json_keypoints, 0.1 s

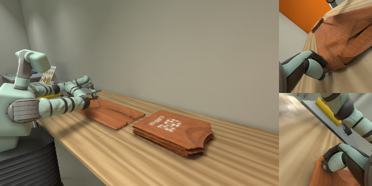R 410 259 12, 0 -3 -100, 5 100 -3, 0, tips 13 38 100, 17 49 103, 4 50 103. L 631 301 13, 2 -5 -100, -29 95 -6, 3, tips 14 -34 102, 17 -48 103, 4 -51 103. Base. Camera 178 -1056 437, 57 78 -27, 80 -60 -4
{"right": {"points": [410.9, 262.1, 131.9, 410.0, 248.6, 12.3, 411.0, 268.6, 11.7], "thumb": [13.1, 37.5, 100.4], "index": [17.2, 49.0, 102.9], "middle": [3.9, 49.8, 102.8]}, "left": {"points": [629.2, 307.2, 133.0, 627.8, 311.8, 12.5, 634.6, 289.8, 13.8], "thumb": [13.7, -33.8, 102.0], "index": [17.5, -47.6, 103.2], "middle": [3.7, -51.3, 103.4]}, "base": [0.0, 0.0, 0.000]}

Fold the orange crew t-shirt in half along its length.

{"right": {"points": [412.0, 259.7, 131.1, 411.1, 246.1, 11.5, 412.1, 266.0, 10.9], "thumb": [17.6, 63.8, 82.6], "index": [16.2, 28.0, 92.9], "middle": [3.9, 40.8, 98.8]}, "left": {"points": [629.8, 304.9, 130.9, 628.7, 308.3, 10.6, 634.5, 289.2, 11.6], "thumb": [18.2, -64.1, 82.4], "index": [16.7, -27.4, 92.0], "middle": [3.7, -40.2, 98.4]}}
